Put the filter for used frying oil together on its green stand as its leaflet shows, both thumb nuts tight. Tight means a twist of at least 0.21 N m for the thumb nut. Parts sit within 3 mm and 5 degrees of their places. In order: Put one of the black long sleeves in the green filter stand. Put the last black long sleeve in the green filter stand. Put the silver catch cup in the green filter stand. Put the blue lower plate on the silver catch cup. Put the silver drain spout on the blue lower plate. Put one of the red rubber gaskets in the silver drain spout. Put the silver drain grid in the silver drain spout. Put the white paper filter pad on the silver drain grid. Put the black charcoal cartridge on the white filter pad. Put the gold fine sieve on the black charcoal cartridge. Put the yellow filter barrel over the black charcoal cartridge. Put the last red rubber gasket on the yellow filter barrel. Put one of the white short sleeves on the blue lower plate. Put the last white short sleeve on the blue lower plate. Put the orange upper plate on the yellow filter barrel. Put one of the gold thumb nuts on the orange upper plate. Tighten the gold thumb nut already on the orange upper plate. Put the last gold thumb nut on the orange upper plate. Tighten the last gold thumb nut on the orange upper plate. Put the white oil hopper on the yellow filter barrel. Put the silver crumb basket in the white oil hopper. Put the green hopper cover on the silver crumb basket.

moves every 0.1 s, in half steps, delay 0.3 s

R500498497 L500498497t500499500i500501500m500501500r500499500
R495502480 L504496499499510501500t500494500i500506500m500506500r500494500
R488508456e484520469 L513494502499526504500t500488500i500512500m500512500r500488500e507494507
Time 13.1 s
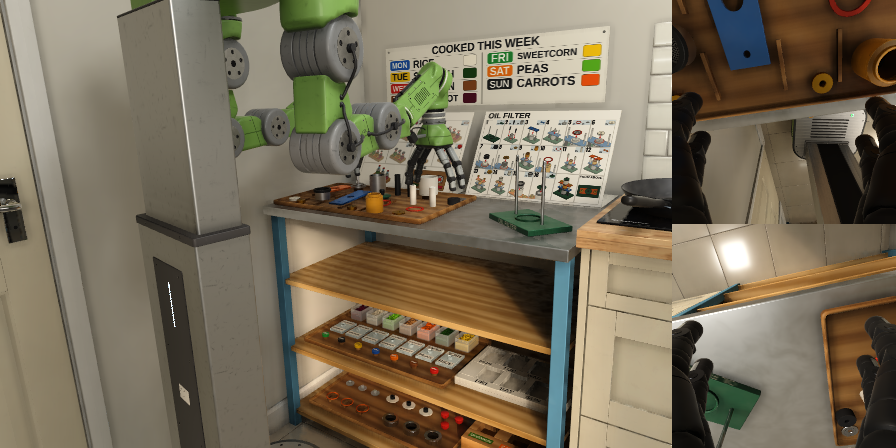C515 R561563593500600500437500577126t518426647i518574647m482574647r482426647e519521532 L499563663500600500563500423126t518574647i518426647m482426647r482574647e454523604

R480514428 L523492503496544507500t500489500i500512500m500512500r500488500e528490523
R475518405 L532490505494564511500t500491500i500511500m500511500r500489500e541482530
R471524392e475516454 L539486509496576513500t500494500i500511500m500511500r500489500e546470528
R471532389 L541486508498580516500t500495500i500511500m500511500r500489500e546464519
R468548395 L541488508501582516500t500495500i500511500m500511500r500489500e545472512
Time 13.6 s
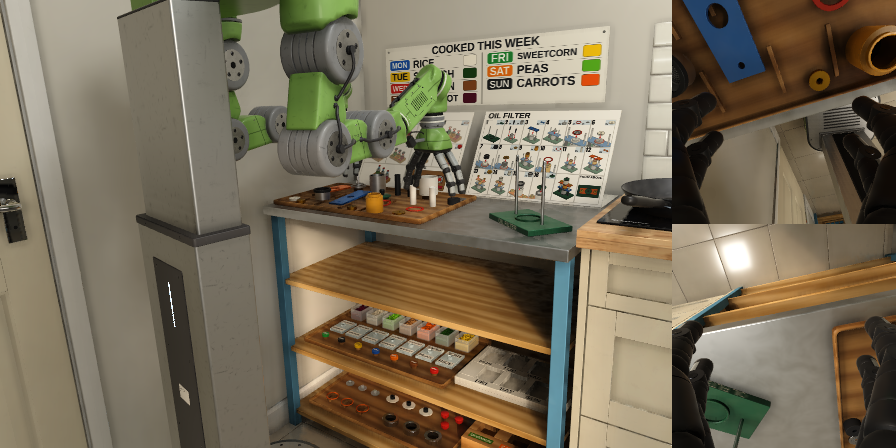C515 R559565583501600500437500577126t518426647i518574647m482574647r482426647e515524525 L502563664496600498544500410107t518562647i518439647m482439647r482561647e457522606

R466562402e467528457 L542490506503582514500t500493500i500511500m500511500r500489500e542486506
R467574417e475510468 L541486508505582514500t500492500i500511500m500511500r500489500e540500501
R469586430e472502468 L542486509508584514500t500491500i500512500m500512500r500488500e534506495
R470598443e471502470 L541488508510584513500t500491500i500512500m500512500r500488500e527512488
R471604456 L540488506511582511500t500491500i500512500m500512500r500488500
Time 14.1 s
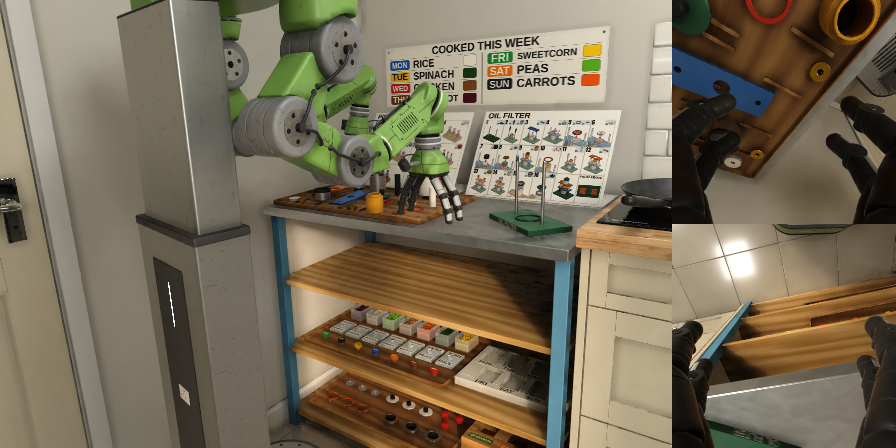C515 R551577557500600500437500577126t518426647i518574647m482574647r482426647e501534505 L513560666482598505473500404081t518552647i518455647m482455647r482545647e469514611

R471608464 L538488505513582510500t500492500i500512500m500512500r500488500
R472610468 L537490506514584509500t500489500i500511500m500511500r500489500
R474608470 L535490508514580506500t500488500i500506500m500506500r500494500
R472608471 L532490508514574503500t500488500i500504500m500504500r500496500
R472608471 L527492505511560503500t500498499i500504499m500504499r500496499
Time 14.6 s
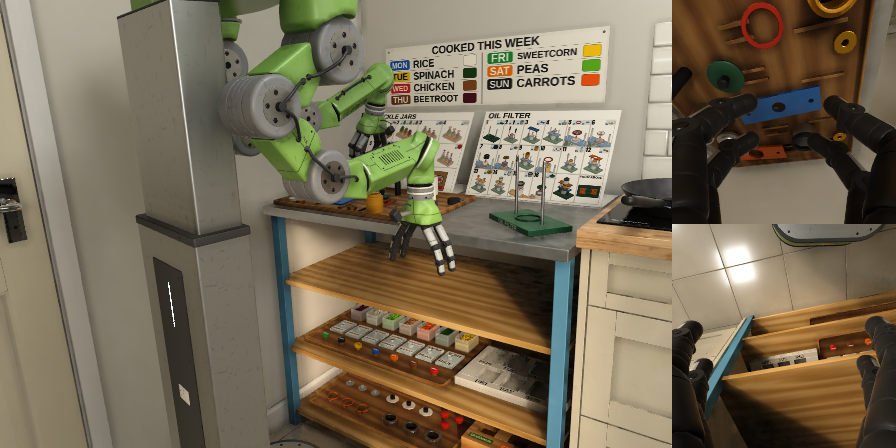C515 R545600546500600500436500577126t518426647i518574647m482574647r482426647e489538493 L523557669482595525419500441053t518539647i518471647m482471647r482529647e475519608

R474606470 L517492503510544502500t500495498i500510497m500510497r500490497
R474608470 L508494503506526500500t500495500i500501500m500501500r500499500
R472608471 L503498500t500494499i500504499m500504499r500496499
R469606471 Lt500500501i500495501m500495501r500505501
R465604470 Lt500499500i500499500m500499500r500501500
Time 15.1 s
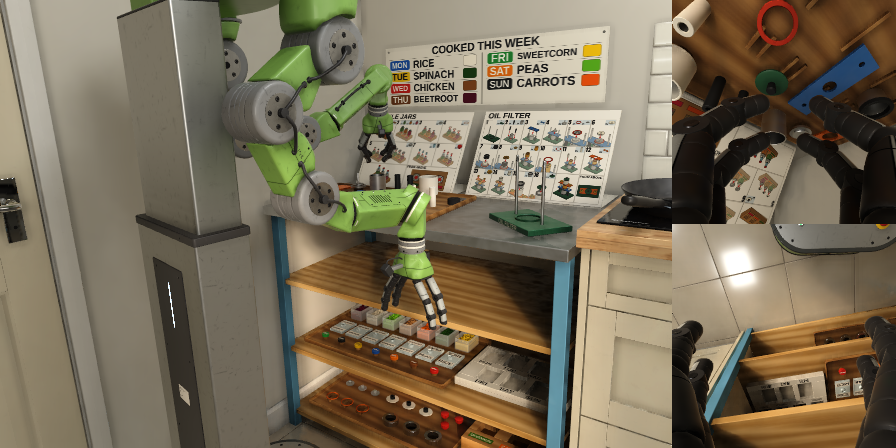C515 R538629538499600499436500577126t518426647i518574647m482574647r482426647e484547488 L531555671498591541400500497031t518527646i518480646m482480646r482520646e475529605

R461604468 Lt500500501i500496501m500496501r500504501
R457602470
R452600468
R450596468
R455584471
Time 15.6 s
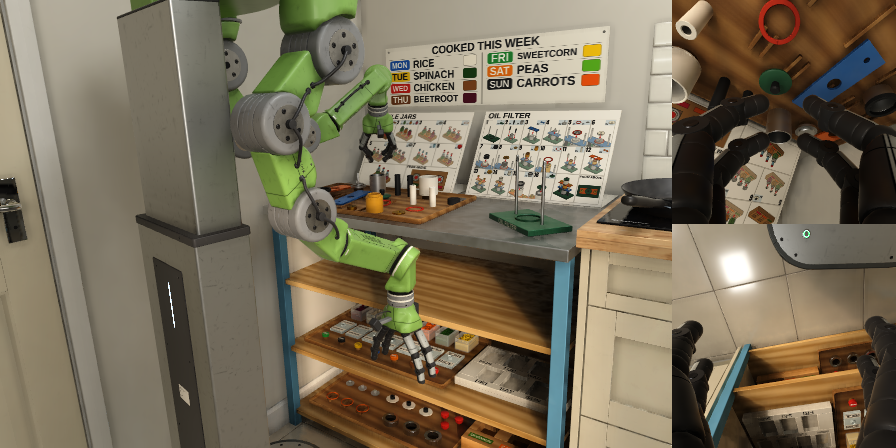C515 R529659530499600499436500577126t518426647i518574647m482574647r482426647e482554486 L532554672500591542400500501027t518522647i518479646m482479646r482520646e474529604

R462566478
R475540485
hold
hold
hold
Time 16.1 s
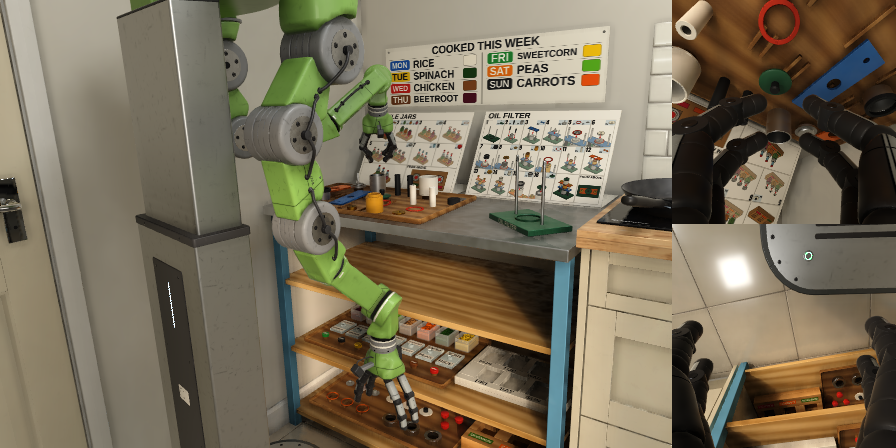C515 R519680523500600499436500577126t518426647i518574647m482574647r482426647e484560486 L532554672500591542400500501028t518522647i518478647m482478647r482522647e474529604

hold
hold
hold
L497498497
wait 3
B503499502
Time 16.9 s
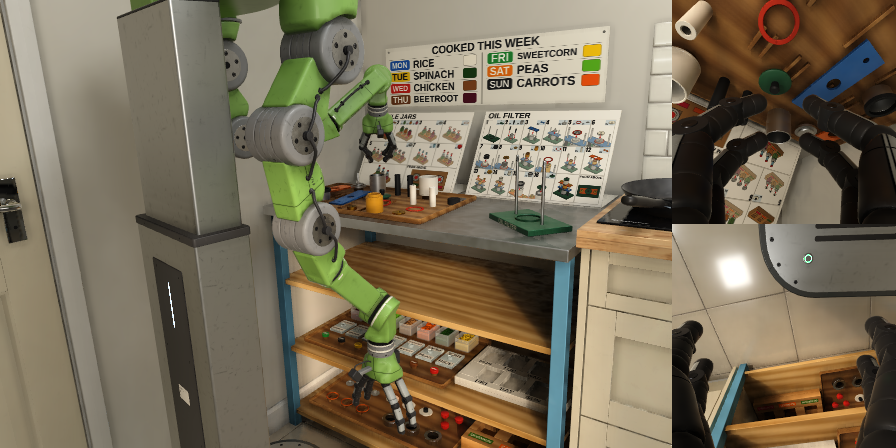C515 R518682522500600500437500577126t518426647i518574647m482574647r482426647e484560486 L532554671500591542400500501028t518522647i518478647m482478647r482522647e474529604

B512495507
L500498500 B524490513
B535485519
B544481524
B551478529
B555477531
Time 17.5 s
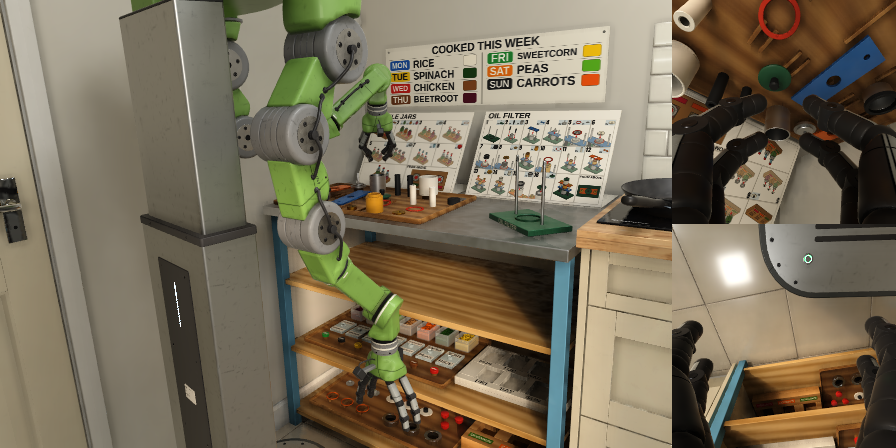C515 R522681525501600500435500576126t518426647i518574647m482574647r482426647e489560488 L532554674500591542400501499028t518522647i518478647m482478647r482522647e478529606

B556477531
B553478530
B548480527
B541483523
B531487517
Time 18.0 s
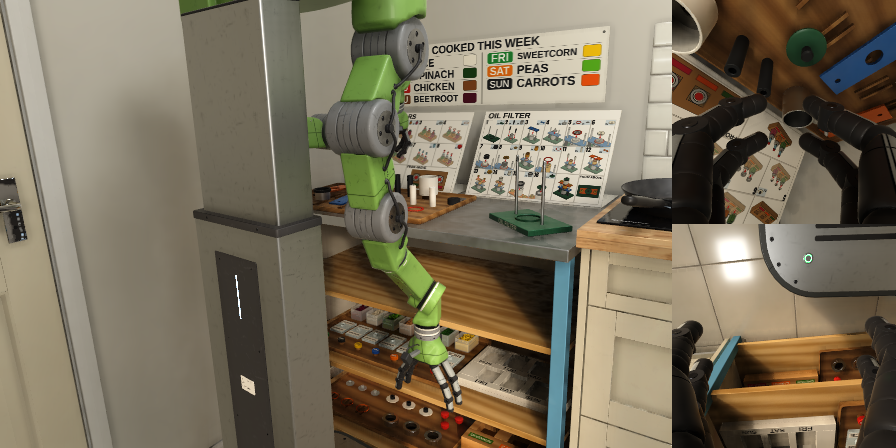C515 R549682541500600500428500569126t518426647i518574647m482574647r482426647e520560501 L545554691495591542401500489028t518522647i518478647m482478647r482522647e496529617

B520492511
hold
hold
hold
hold
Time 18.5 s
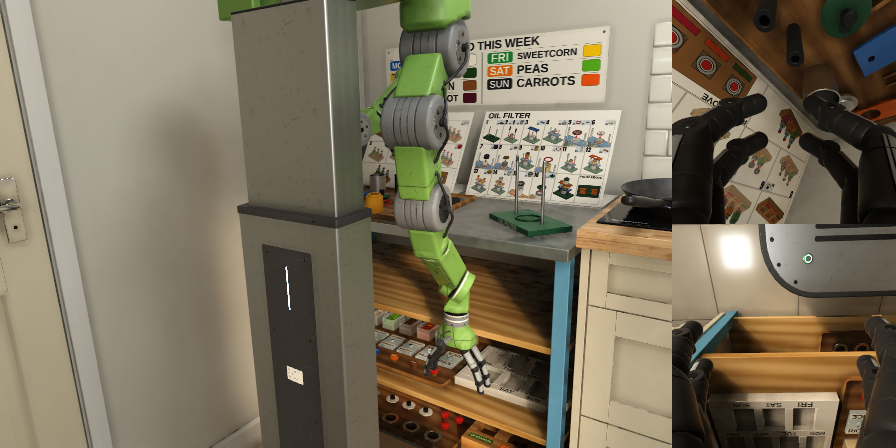C515 R568682555500600500423500564126t518426647i518574647m482574647r482426647e541560512 L553555704492591541402499482028t518522647i518478647m482478647r482522647e508529627

hold
hold
hold
hold
hold
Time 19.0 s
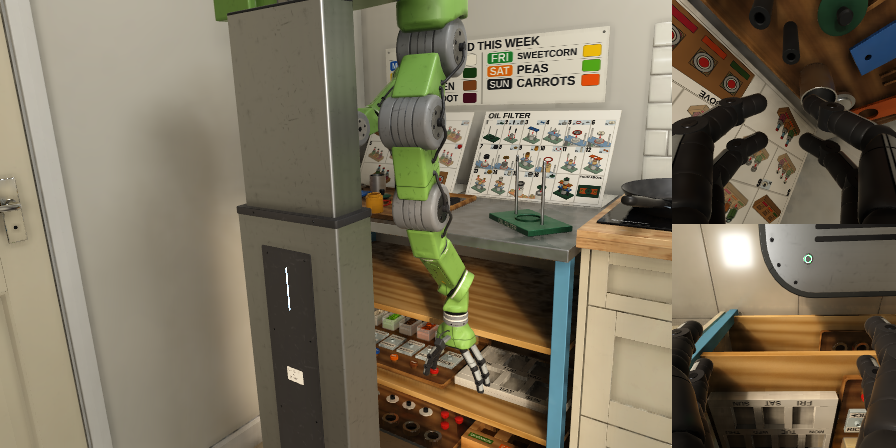C515 R567681555500600500423500564126t518426647i518574647m482574647r482426647e541560513 L552554704492591542402500482028t518522647i518478647m482478647r482522647e509529627

hold
L497502499
L496522500
L491544501500502500500
L487558499
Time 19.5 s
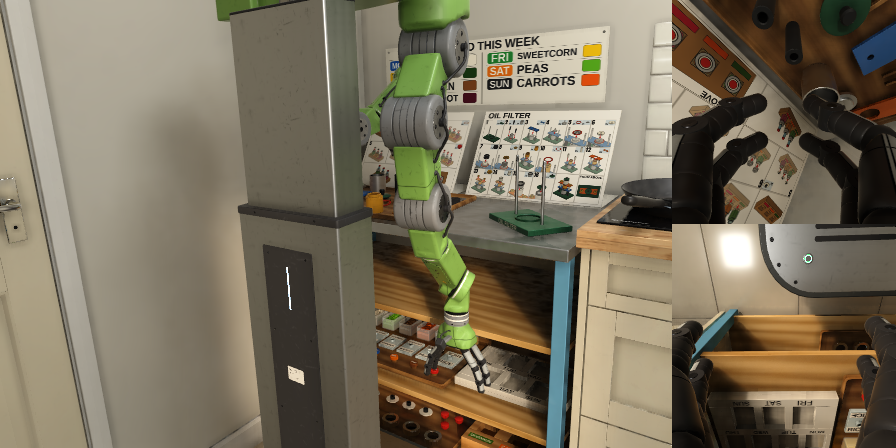C515 R568682555500600500423500564126t518426647i518574647m482574647r482426647e541560513 L552554704492591542402500482028t518522647i518478647m482478647r482522647e509529627

L487558499
L489552498500502500500
L492544498
L496538498
L499532498
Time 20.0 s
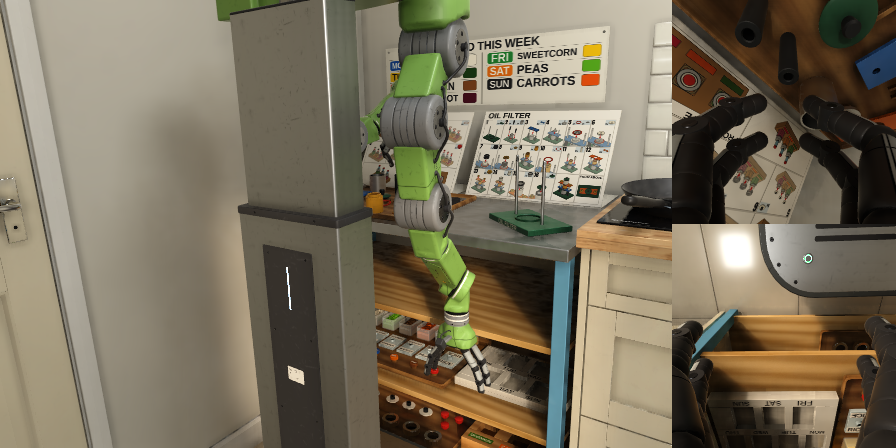C515 R568682555500600500423500564126t518426647i518574647m482574647r482426647e541560513 L550565704492591541402500482028t518522647i518478647m482478647r482522647e506535625

L499518498
hold
hold
Lt500497500i500503500m500503500r500497500
Lt500494500i500505500m500505500r500495500
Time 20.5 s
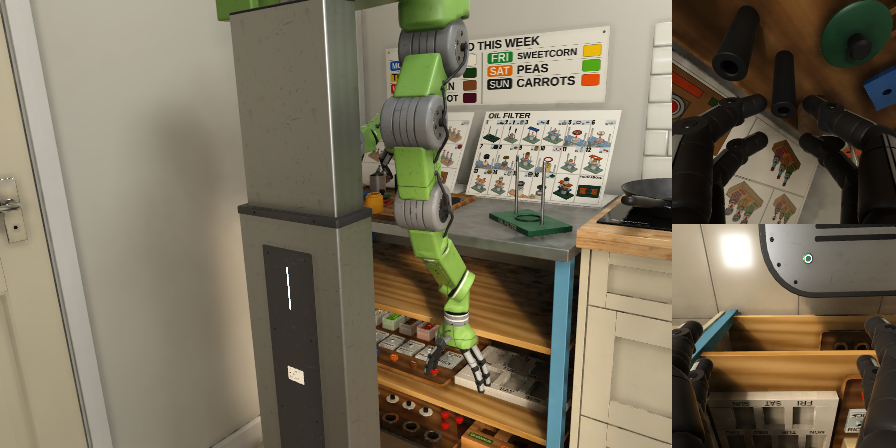C515 R568682555500600500423500564126t518426647i518574647m482574647r482426647e541560513 L549574704493591541401500483028t518522647i518478647m482478647r482522647e504539624

Li500505500m500505500r500495500
Lt500494500i500505500m500505500r500495500
Lt500494500i500505500m500505500r500495500
Lt500499500i500501500m500505500r500495500
Li500500499m500505500r500495500
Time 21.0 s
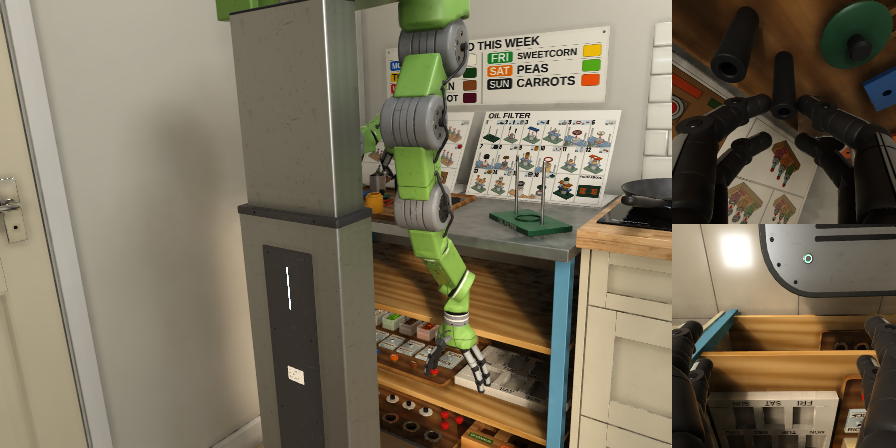C515 R568682555500600500423500564126t518426647i518574647m482574647r482426647e541560513 L549574704493591541401500483019t518517647i518482647m482483647r482517647e504539624

Lt500495498i500507498m500504499r500496499
Lt500489496i500513495m500509496r500491496
Lt500486494i500519493m500513493r500487493
hold
Lt500487495i500519493m500509496r500491496
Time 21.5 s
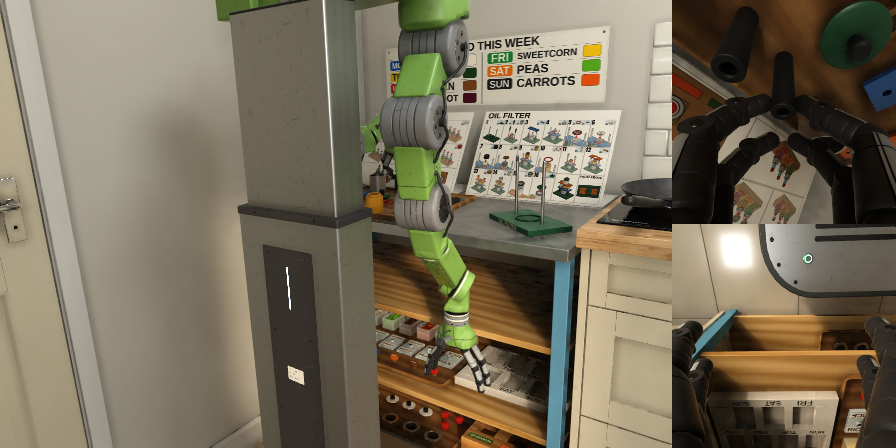C515 R568682555500600500423500564126t518426647i518574647m482574647r482426647e541560513 L549574704493591541401500483016t518515647i518483647m482489646r482510646e504539624

hold
hold
L499476498
L499450498
L501420497
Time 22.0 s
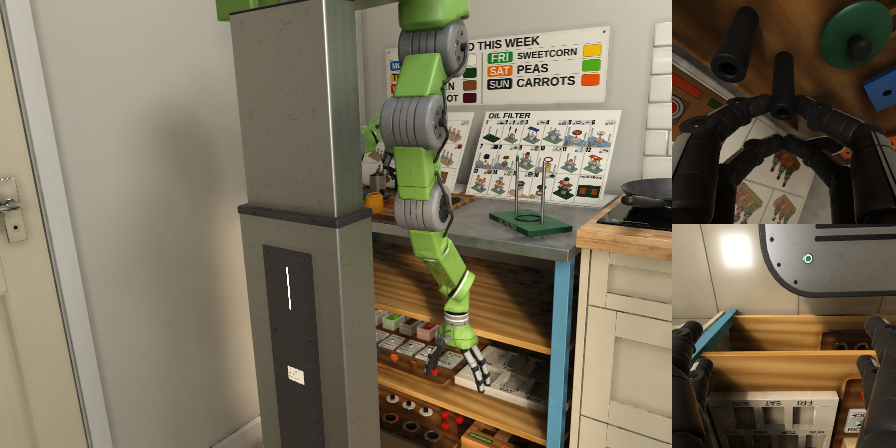C515 R568682555500600500423500564126t518426647i518574647m482574647r482426647e541560513 L549574704493591541401500483013t518514647i518484647m482494644r482506644e504539624

L503404491
L515396469500502500500
L532406443500504500500
L547432417500506500500
L556456399500508500500
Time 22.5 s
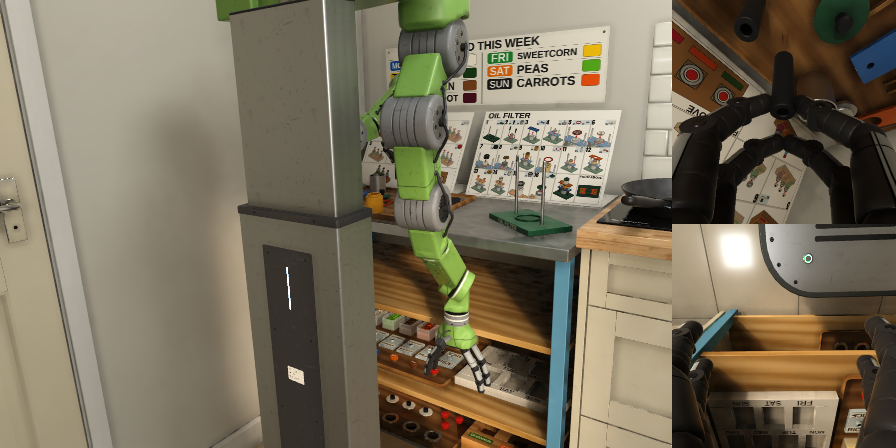C515 R568682555500600500423500564126t518426647i518574647m482574647r482426647e541560513 L550558703493591542401500483013t518514647i518484647m482494644r482506644e506533625

L561474392500508500500
L563478390500508500500
L563482390498508501500
L561482389498508501500
L561482389498508501500
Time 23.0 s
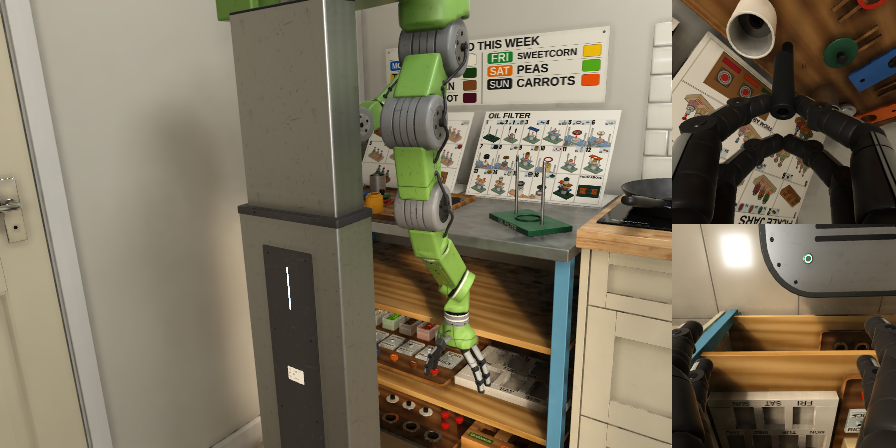C515 R568682555500600500423500564126t518426647i518574647m482574647r482426647e541560513 L563544680496590543401501490013t518514647i518484647m482494644r482506644e510525617

L561480389499510498500
L561480389499510498500
L561482389499508498500
L561480392500508500500
L561480392498510501500
